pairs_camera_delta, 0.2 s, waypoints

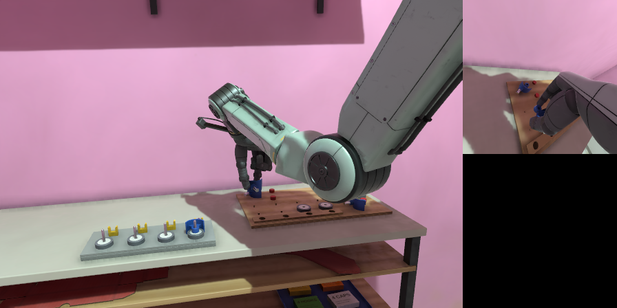R 59 75 882, 4 97 23, 62 -20 76, 17, tips 20 29 149, 20 78 150, 9 53 78, -13 49 70. Base. Camera 378, -4 -97 -23

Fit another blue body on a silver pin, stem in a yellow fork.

position x=-29 y=+5 z=-17 rotation rx=-0.6 ry=-16.6 rz=-3.7 grip=-15 thumb thumb_x=+0 thumb_y=+6 thumb_z=-1 index index_x=+1 index_y=-6 index_z=-2 middle middle_x=+0 middle_y=+0 middle_z=+1 ring ring_x=+0 ring_y=+2 ring_z=-1 | base forward=+0 left=+0 turn_left=+0.0
